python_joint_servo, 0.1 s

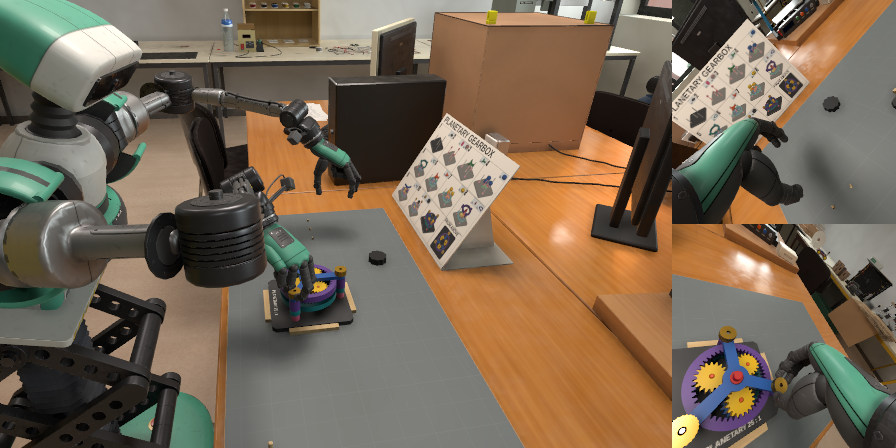R joints 113 23 -106 117 68 -104 140, 455 -58 826, 0 0 -100, 68 -73 0, 17, tips 13 30 124, 24 63 125, 5 62 125, -10 43 56, -22 42 51. L joints 115 70 -104 102 81 -50 20, 596 297 861, 0 0 -100, -96 28 0, 67, tips 15 -6 124, 24 -88 125, 6 -87 125, -10 -40 66, -21 -39 60. Torso joints 157. Base. Camera 401 -784 1377, 16 86 -49, 98 -17 2
right.servo_j([1.973, 0.409, -1.841, 2.045, 1.189, -1.817, 2.435])
right.gripper.move(0.017)
right.move_thumb(0.013, 0.030, 0.124)
right.move_index(0.024, 0.063, 0.125)
right.move_middle(0.005, 0.062, 0.125)
right.move_ring(-0.010, 0.043, 0.056)
right.move_little(-0.022, 0.042, 0.051)
left.servo_j([2.000, 1.222, -1.815, 1.780, 1.410, -0.869, 0.349])
left.gripper.move(0.067)
left.move_thumb(0.015, -0.006, 0.124)
left.move_index(0.024, -0.088, 0.125)
left.move_middle(0.006, -0.087, 0.125)
left.move_ring(-0.010, -0.040, 0.066)
left.move_little(-0.021, -0.039, 0.060)
torso.move(0.157)
base.move(0.000, 0.000, 0.000)

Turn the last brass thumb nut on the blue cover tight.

right.servo_j([2.057, 0.489, -1.916, 2.160, 1.096, -1.645, 2.225])
right.gripper.move(0.020)
right.move_thumb(0.013, 0.029, 0.124)
right.move_index(0.024, 0.065, 0.125)
right.move_middle(0.005, 0.064, 0.125)
right.move_ring(-0.010, 0.042, 0.056)
right.move_little(-0.021, 0.042, 0.051)
left.servo_j([2.003, 1.222, -1.813, 1.782, 1.410, -0.873, 0.350])
left.gripper.move(0.066)
left.move_index(0.024, -0.087, 0.125)
torso.move(0.156)
